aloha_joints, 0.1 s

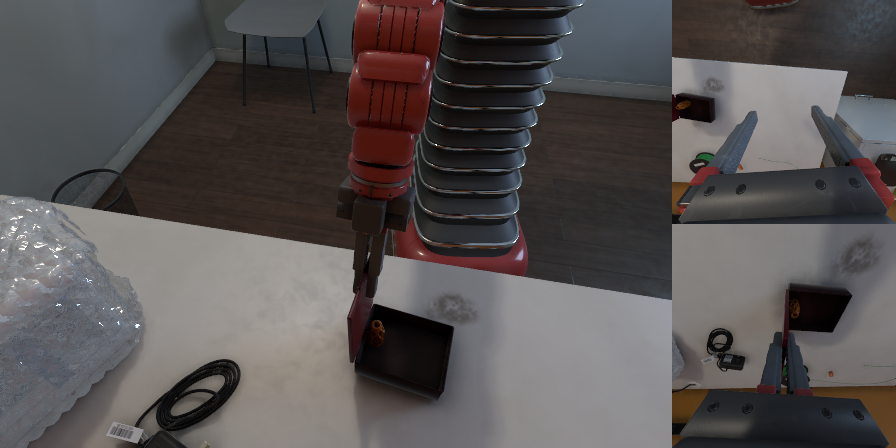R joints 50 27 -21 -1 -7 -20 9, 747 -375 132, 34 -7 -94, 28 96 3, 5. L joints 2 33 -9 1 3 -35 18, 713 37 291, 0 0 -100, 0 100 0, 80. Torso joints 732. Camera 1026 -393 569, -66 -4 -75, -4 100 -2
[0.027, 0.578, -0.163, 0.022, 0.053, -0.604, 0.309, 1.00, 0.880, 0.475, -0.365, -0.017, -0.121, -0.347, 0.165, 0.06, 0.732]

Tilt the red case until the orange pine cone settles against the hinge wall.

[0.027, 0.578, -0.163, 0.022, 0.053, -0.604, 0.309, 1.00, 0.881, 0.475, -0.365, -0.017, -0.120, -0.347, 0.164, 0.33, 0.732]
